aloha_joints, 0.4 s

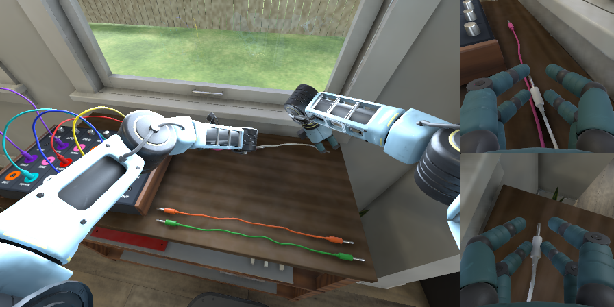R joints 93 14 -109 61 -112 93 29, 621 -221 88, 20 -58 -79, -95 -32 0, 25, tips 19 -21 131, 19 21 131, -19 11 134, -19 -14 134. L joints 86 0 -129 52 -125 96 38, 626 225 51, 36 85 -39, 92 -40 0, 18, tips 19 17 130, 19 -16 130, -19 -16 130, -19 17 130. Torso joints 597. Base. Camera 133 13 536, 65 12 -75, 18 -98 0
[1.508, -0.006, -2.249, 0.903, -2.176, 1.670, 0.671, 0.16, 0.019, 0.017, 0.130, 0.019, -0.016, 0.130, -0.019, -0.016, 0.130, -0.019, 0.017, 0.130, 1.631, 0.251, -1.908, 1.057, -1.949, 1.630, 0.505, 0.23, 0.019, -0.021, 0.131, 0.019, 0.021, 0.131, -0.019, 0.011, 0.134, -0.019, -0.014, 0.134, 0.597, 0.000, 0.000, 0.000]

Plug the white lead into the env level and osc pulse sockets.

[1.405, -0.036, -2.250, 0.791, -2.279, 1.651, 0.669, 0.21, 0.019, 0.020, 0.131, 0.019, -0.020, 0.131, -0.019, -0.020, 0.131, -0.019, 0.020, 0.131, 1.631, 0.251, -1.908, 1.058, -1.949, 1.630, 0.505, 0.22, 0.019, -0.021, 0.131, 0.019, 0.020, 0.131, -0.019, -0.002, 0.129, -0.019, -0.004, 0.131, 0.597, 0.000, 0.000, 0.000]
